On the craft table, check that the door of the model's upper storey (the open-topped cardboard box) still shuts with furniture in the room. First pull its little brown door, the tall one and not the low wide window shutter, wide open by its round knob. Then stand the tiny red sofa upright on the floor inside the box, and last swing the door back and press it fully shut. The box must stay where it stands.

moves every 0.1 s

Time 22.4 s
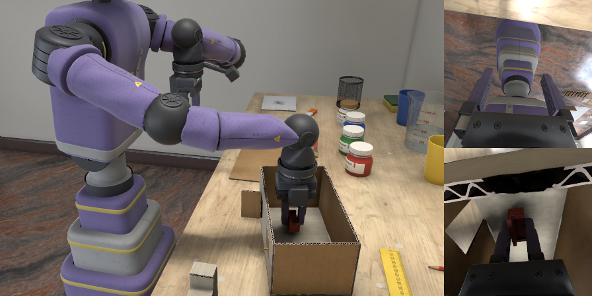C526 R531616403500600500600500498019e476558398 L481583460500600500476500403068e503557506

R497509501
R498506501
hold
hold
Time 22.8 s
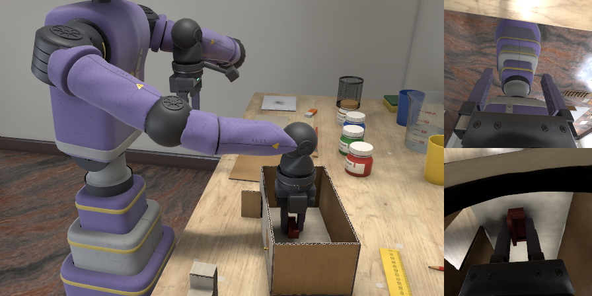C526 R531619403500600500600500498019e476559399 L481583460500600500476500403068e503557506

hold
R498499501500500500511
hold
hold
hold
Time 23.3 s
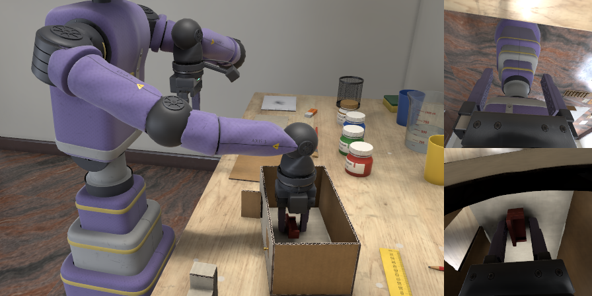C526 R531619403500600500600500498030e476559399 L481583460500600500477500403068e503557506

R497499502
hold
R497492501
R498480501
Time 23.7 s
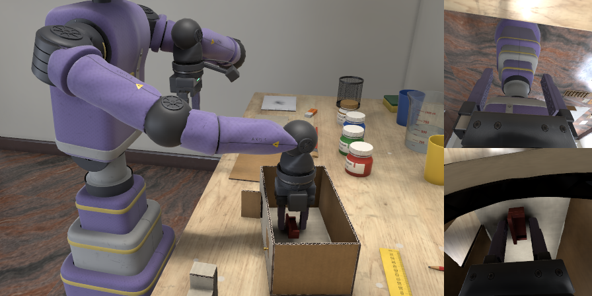C526 R531617404500600500600500498030e476559398 L481583460500600500476500403068e503557506

R498468501
R497458501
R494453503500500498500e497479486
R490452507500500495500
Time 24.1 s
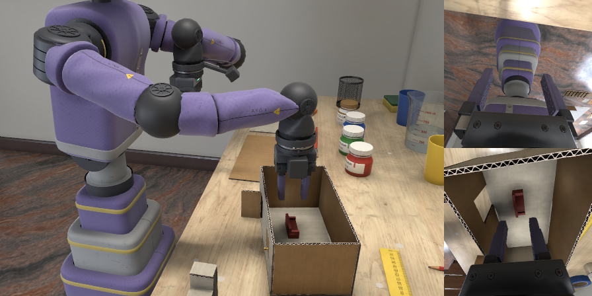C526 R530599404503600499600497498030e474552392 L481583460500600500477500403068e503557506

R483458512500500492500
R475466519500500490500
R468478524500500489500
R463490528500500489500
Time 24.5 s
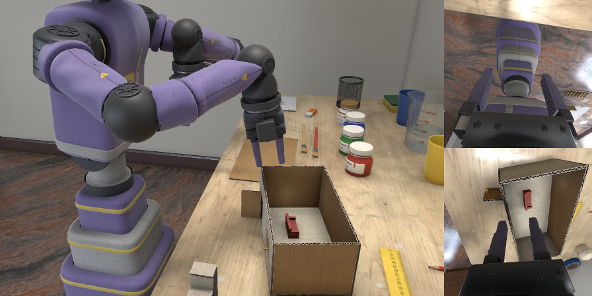C526 R519586412519598499598481498030e466549382 L480583460500600500476500403068e503557506

R464503528500500489500
R468517524500500489500
R477530518500500489500
R488540510501500491500
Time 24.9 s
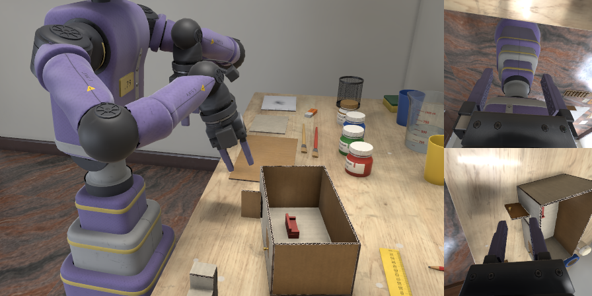C526 R508593421534594498594466498030e458554377 L480583460500600500476500403068e503557506

R496542504501499494500
R498536501500499496500
R497524497
R495510491
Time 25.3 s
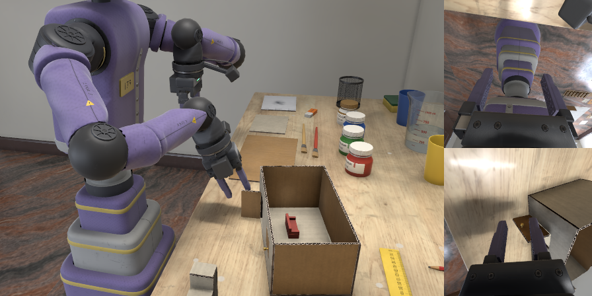C526 R506609420540592499592460499030e453561377 L481583460500600500477500403068e503557506

R495502486
R495499484
R497499485
R501499485
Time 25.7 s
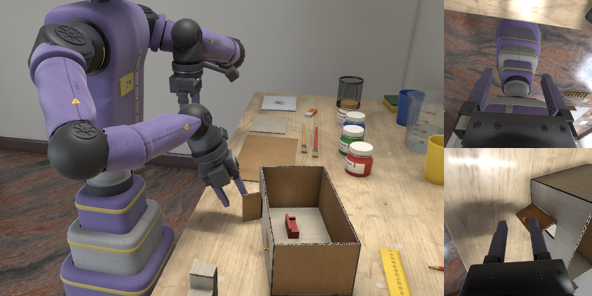C526 R505609413540591500591460499030e448559374 L480583460500600500476500403068e503557506

R505499486
R508499488
R509499491
R508499495
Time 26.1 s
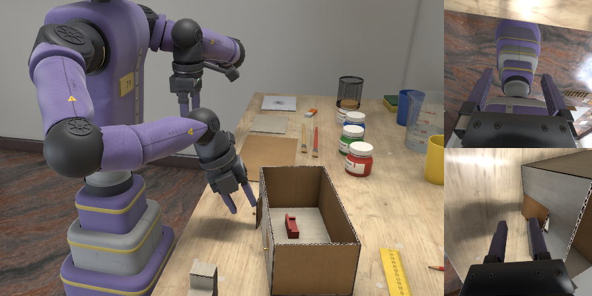C526 R509609408540592500592460499030e447558373 L481583460500600500477500403068e503557506

R505499499e506497501
R503499500
R503499501
R503499501
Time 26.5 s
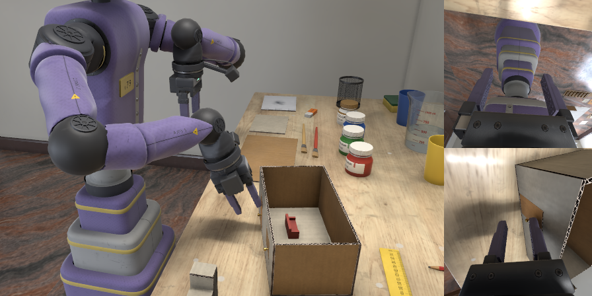C526 R511609407540592500592460499030e448557373 L481583460500600500476500403068e503557506

hold
R500499501
R495497501
R486493501
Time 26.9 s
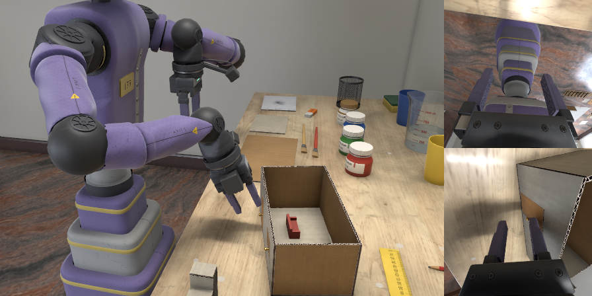C526 R510608407540592499592460499030e448557373 L481583460500600500477500403068e503557506

R479485501
R477476502
R480470502
R484468502
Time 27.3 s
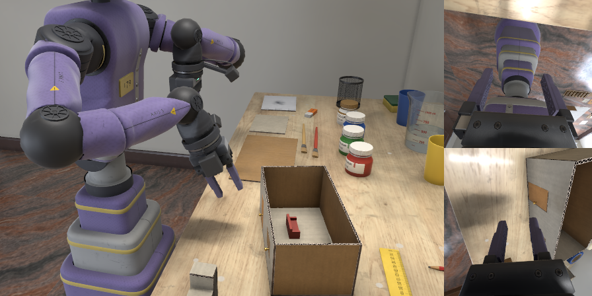C526 R502599407541591499591459499030e442552369 L480583460500600500476500403068e503557506

R488471502
R490477501
R493485501
R497493501
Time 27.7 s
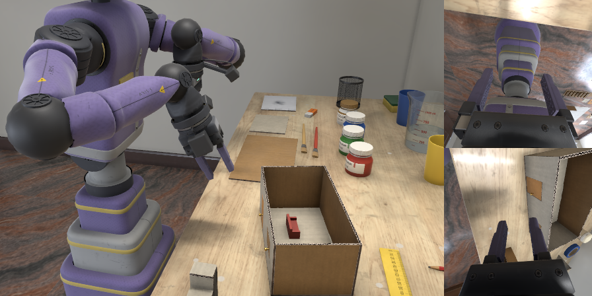C526 R498589407541591499591459499030e439548368 L480583460500600500477500403068e503557506

hold
hold
hold
hold
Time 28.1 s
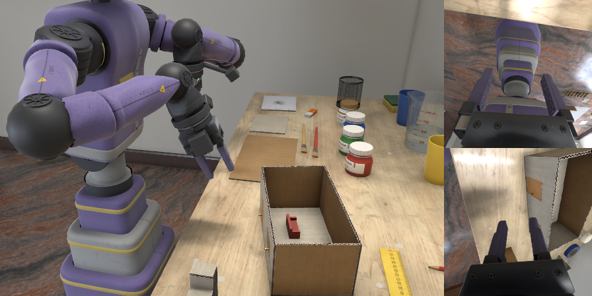C526 R498589407540592499591460499030e440548368 L481583460500600500477500403068e503557506

hold
hold
hold
hold
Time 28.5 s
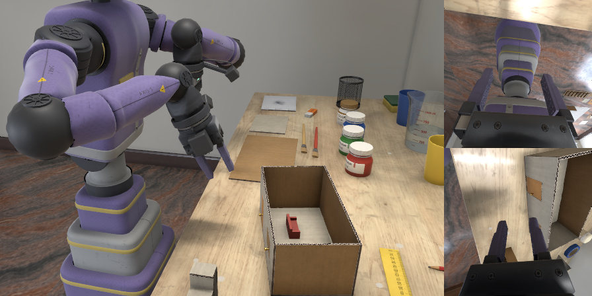C526 R498589407540592499592460499030e440548368 L481583460500600500476500403068e503557506

done
